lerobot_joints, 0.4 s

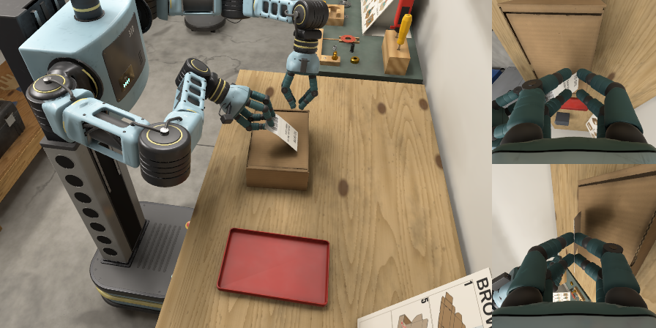R joints 89 26 -99 128 -154 94 101, 481 -19 1008, 84 5 -54, -54 -3 -84, 0, tips 19 -5 130, 19 6 130, -19 6 129, -19 -5 130. L joints 82 25 -69 75 -88 92 53, 547 58 1013, -4 -33 -94, 100 6 -6, 6, tips 18 11 131, 19 -11 131, -19 -11 131, -19 11 131. Torso joints 690. Base. Camera 575 -799 1675, -14 67 -73, 98 18 -2
{"right_j1.pos": 88.8, "right_j2.pos": 26.0, "right_j3.pos": -99.3, "right_j4.pos": 127.9, "right_j5.pos": -153.7, "right_j6.pos": 93.6, "right_j7.pos": 100.7, "right_grip.pos": 0, "right_thumb_x.pos": 18.8, "right_thumb_y.pos": -5.3, "right_thumb_z.pos": 130.1, "right_index_x.pos": 18.6, "right_index_y.pos": 5.9, "right_index_z.pos": 129.6, "right_middle_x.pos": -18.6, "right_middle_y.pos": 5.9, "right_middle_z.pos": 129.5, "right_ring_x.pos": -18.6, "right_ring_y.pos": -5.4, "right_ring_z.pos": 130.0, "left_j1.pos": 81.8, "left_j2.pos": 24.8, "left_j3.pos": -68.7, "left_j4.pos": 74.7, "left_j5.pos": -87.7, "left_j6.pos": 91.9, "left_j7.pos": 52.9, "left_grip.pos": 5, "left_thumb_x.pos": 18.4, "left_thumb_y.pos": 11.3, "left_thumb_z.pos": 130.5, "left_index_x.pos": 18.6, "left_index_y.pos": -11.0, "left_index_z.pos": 131.0, "left_middle_x.pos": -18.6, "left_middle_y.pos": -10.8, "left_middle_z.pos": 131.4, "left_ring_x.pos": -18.6, "left_ring_y.pos": 11.3, "left_ring_z.pos": 131.1, "t1.pos": 689.7, "forward.pos": 0.0, "left.pos": 0.0, "turn_left.pos": 0.0}

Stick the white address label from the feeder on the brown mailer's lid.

{"right_j1.pos": 85.2, "right_j2.pos": 25.7, "right_j3.pos": -99.9, "right_j4.pos": 123.2, "right_j5.pos": -149.6, "right_j6.pos": 88.0, "right_j7.pos": 98.2, "right_grip.pos": 0, "right_thumb_x.pos": 18.7, "right_thumb_y.pos": 6.6, "right_thumb_z.pos": 123.9, "right_index_x.pos": 18.6, "right_index_y.pos": -9.4, "right_index_z.pos": 121.5, "right_middle_x.pos": -18.6, "right_middle_y.pos": -9.3, "right_middle_z.pos": 121.4, "right_ring_x.pos": -18.6, "right_ring_y.pos": 11.2, "right_ring_z.pos": 120.6, "left_j1.pos": 80.7, "left_j2.pos": 15.1, "left_j3.pos": -72.9, "left_j4.pos": 69.1, "left_j5.pos": -93.9, "left_j6.pos": 85.3, "left_j7.pos": 56.7, "left_grip.pos": 5, "left_thumb_x.pos": 18.4, "left_thumb_y.pos": 11.4, "left_thumb_z.pos": 130.5, "left_index_x.pos": 18.6, "left_index_y.pos": -10.9, "left_index_z.pos": 131.4, "left_middle_x.pos": -18.6, "left_middle_y.pos": -10.7, "left_middle_z.pos": 131.4, "left_ring_x.pos": -18.6, "left_ring_y.pos": 11.3, "left_ring_z.pos": 131.2, "t1.pos": 689.8, "forward.pos": 0.1, "left.pos": 0.0, "turn_left.pos": 0.0}
